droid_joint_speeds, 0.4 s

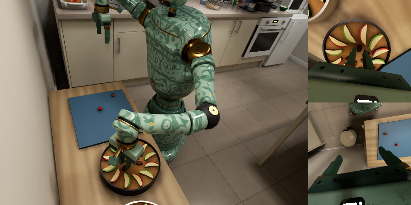R joints 140 43 -101 120 -95 110 -141, 407 -164 271, 0 0 -100, 0 100 0, 110. L joints 72 59 -51 81 115 -122 -97, 549 451 71, 0 1 -100, 43 -91 0, 21. Torso joints 224. Base. Camera 730 792 704, -46 -60 -65, -85 50 14

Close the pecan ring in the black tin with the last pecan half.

[0.00, 0.00, 0.00, 0.00, 0.00, 0.00, 0.00, 0.00, 0.11, 0.01, -0.19, 0.46, 0.20, -0.09, 0.81, 0.76, 0.000, 0.000, 0.000, 0.000]
